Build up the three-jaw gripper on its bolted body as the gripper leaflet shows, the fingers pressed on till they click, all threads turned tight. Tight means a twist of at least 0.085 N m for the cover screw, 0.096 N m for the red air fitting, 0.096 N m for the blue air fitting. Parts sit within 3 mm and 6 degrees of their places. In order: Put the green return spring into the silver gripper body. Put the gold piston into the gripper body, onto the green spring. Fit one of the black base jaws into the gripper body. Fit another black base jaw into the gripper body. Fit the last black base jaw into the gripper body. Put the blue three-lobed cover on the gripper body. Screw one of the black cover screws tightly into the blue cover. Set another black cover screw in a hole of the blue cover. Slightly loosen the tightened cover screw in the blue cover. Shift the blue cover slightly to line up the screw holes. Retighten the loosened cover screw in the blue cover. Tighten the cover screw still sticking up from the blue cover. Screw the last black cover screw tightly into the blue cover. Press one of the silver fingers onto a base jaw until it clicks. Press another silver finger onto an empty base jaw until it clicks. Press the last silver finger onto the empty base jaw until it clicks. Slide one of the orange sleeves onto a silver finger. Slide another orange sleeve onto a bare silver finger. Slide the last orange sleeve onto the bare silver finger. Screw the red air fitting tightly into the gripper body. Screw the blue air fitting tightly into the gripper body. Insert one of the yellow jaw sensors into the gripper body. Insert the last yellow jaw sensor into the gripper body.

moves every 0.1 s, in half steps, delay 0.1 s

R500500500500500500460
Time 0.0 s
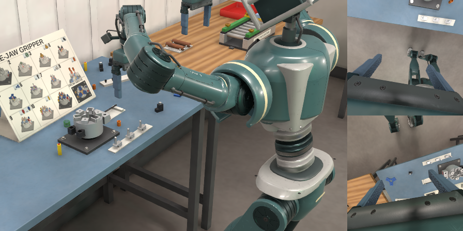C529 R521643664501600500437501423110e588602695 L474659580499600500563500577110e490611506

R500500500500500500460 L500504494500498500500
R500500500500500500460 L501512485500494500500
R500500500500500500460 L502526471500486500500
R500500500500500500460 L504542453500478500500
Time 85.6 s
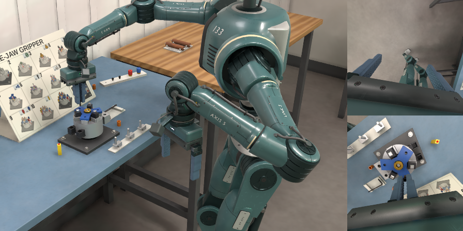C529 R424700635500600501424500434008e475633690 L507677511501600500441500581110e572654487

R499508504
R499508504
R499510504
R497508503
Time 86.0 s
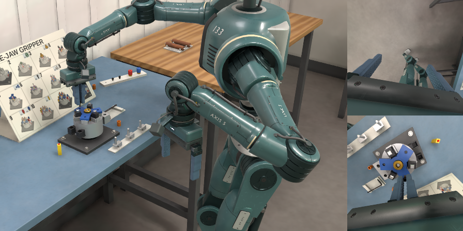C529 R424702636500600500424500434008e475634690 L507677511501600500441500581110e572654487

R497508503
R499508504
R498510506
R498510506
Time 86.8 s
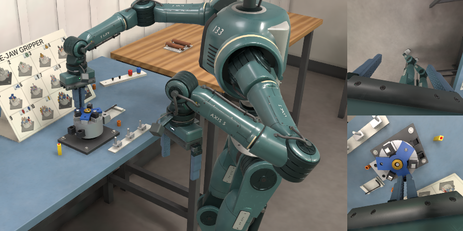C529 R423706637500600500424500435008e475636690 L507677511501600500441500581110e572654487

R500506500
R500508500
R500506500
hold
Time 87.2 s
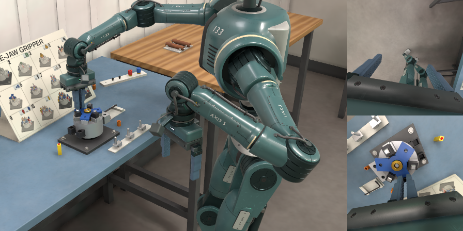C529 R423707637500600500424500434008e475637690 L507677511501600500441500581110e572654487

hold
R500504500501532498500
R500504500501566498500
R500502500500578500500
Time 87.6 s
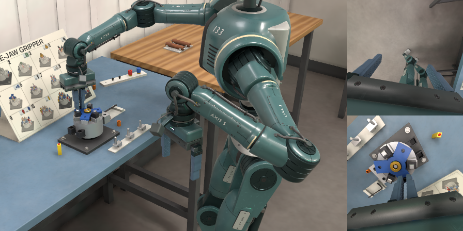C529 R423707637501600500415500448008e475637689 L507677511501600500441500581110e572654487

R500502500500578500500e500490500
R500500500500580500500
R500500500501574498500
R500500500501544498500
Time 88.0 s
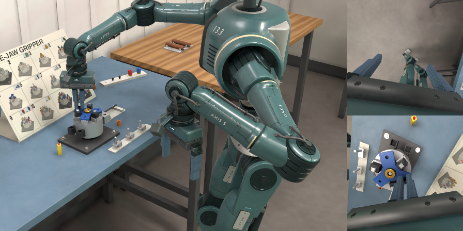C529 R423707637500600500400500504008e475635689 L507677511501600500441500581110e572653487

R500500500500516500500
hold
hold
R501502496500500500505
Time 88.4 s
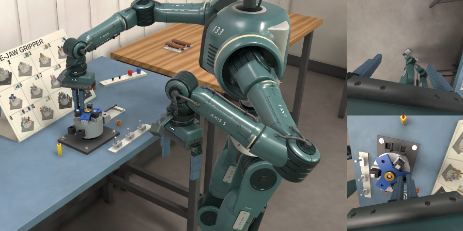C529 R423707637501600500402501517008e475635689 L507677511501600500441500581110e572654487

R503502491
R505502485
R508502490
R511500510
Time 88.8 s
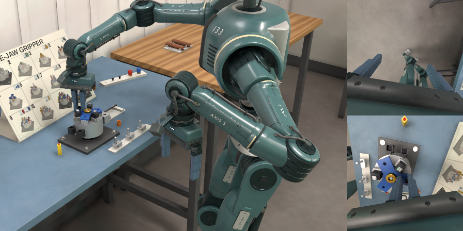C529 R423707635500600500402500518014e475636688 L507677511501600500441500581110e572654487

R511500529501498498496
R501502528
R489502513
R484500486
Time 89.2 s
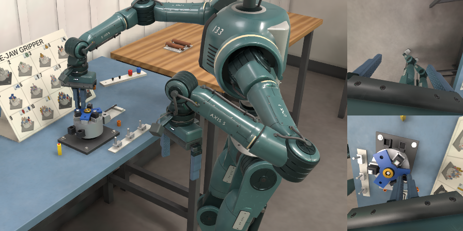C529 R423708639501600500401501517011e475636691 L508677511501600500441500581110e572654487

R486500468
R497498472
R511498487
R516500514
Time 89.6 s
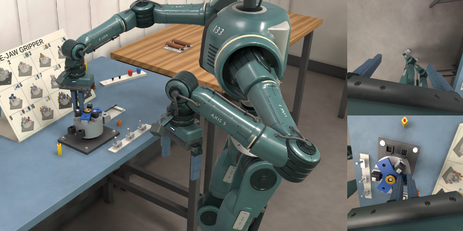C529 R423707634501600500401501517011e475636687 L507677510501600500441500581110e572654487

R515500531
R504500531
R489500513
R484500486
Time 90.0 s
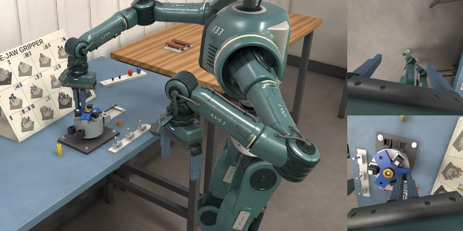C529 R423707639501600500401501517011e475636691 L507677511501600500441500581110e572654487

R486500468
R497498472
R512498489
R516500514
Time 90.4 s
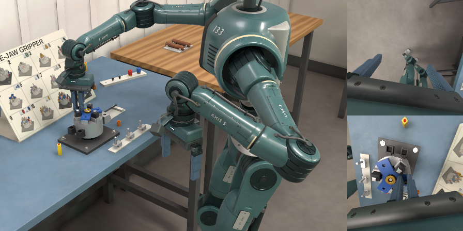C529 R423707634501600500401501517011e475636686 L507677510501600500441500581110e572654487

R514500532
R503500528
R490500511
R484500486
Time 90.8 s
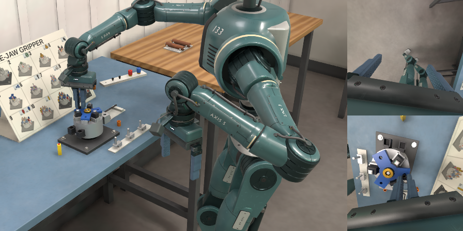C529 R423707639501600500401501517011e475636690 L508677511501600500441500581110e572653487

R485500469
R497500472
R511498487
R516498514
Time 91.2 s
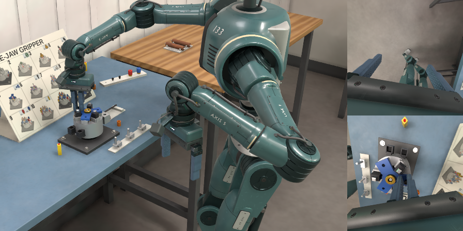C529 R423708634501600500401501517011e475636686 L507677510501600500441500581110e572654487

R516498533
R504500531
R489500513
R484500484
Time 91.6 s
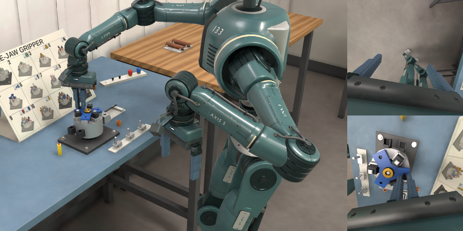C529 R423707639501600500401501517011e475636691 L508677511500600500441500581110e572653487

R486500466
R497500472
R510498489
R516500514
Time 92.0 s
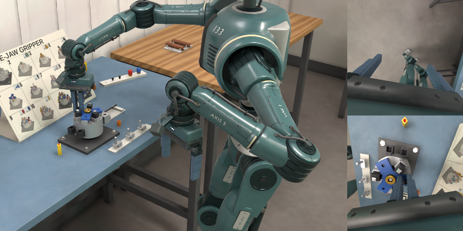C529 R423708634501600500401501517011e475637686 L507677510501600500441500581110e572654487

R515500531
R503500528
R491500514
R486500487
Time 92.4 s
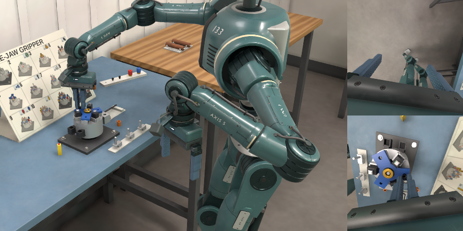C529 R423707639501600500401501517011e475636691 L507677511501600500441500581110e572654487

R486500468
R497500472
R510500489
R516500516
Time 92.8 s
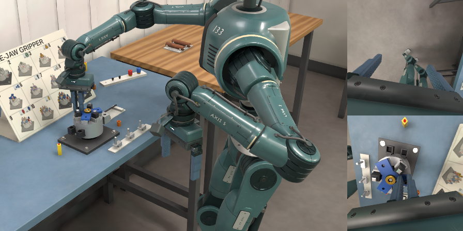C529 R423708634501600500401501517011e475636687 L507677510501600500441500581110e572654487

R516500533
R505500529
R490500511
R484500486
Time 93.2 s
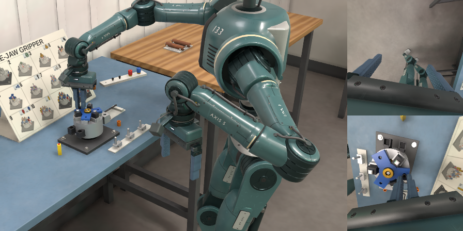C529 R423708639500600500401500517010e476636692 L507677511501600500441500581110e572654487

R486500468
R497500472
R510498489
R516498514
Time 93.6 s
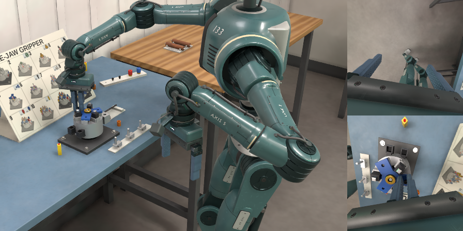C529 R423707634501600500401501517011e475637687 L507677510501600500441500581110e572654487

R515500531
R503502528
R490502511
R486500487
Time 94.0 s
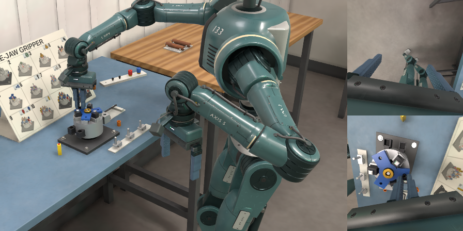C529 R423707639501600500401501517011e475636691 L507677511501600500441500581110e572653487

R485500469
R498500470
R510500484
R517500512
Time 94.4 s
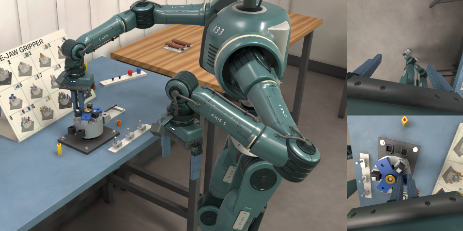C529 R423707634501600500401501517011e475637686 L507677511501600500441500581110e572654487

R515500531
R504500531
R490500518
R484502490
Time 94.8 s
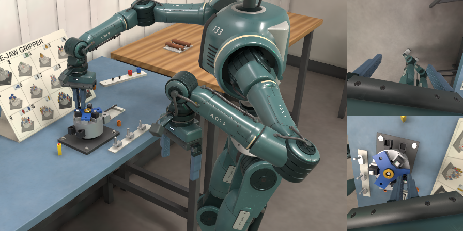C529 R423707639501600500401501517011e475637691 L508677511501600500441500581110e572653487

R485502469
R494500481
R501496503
R504498508e503488516
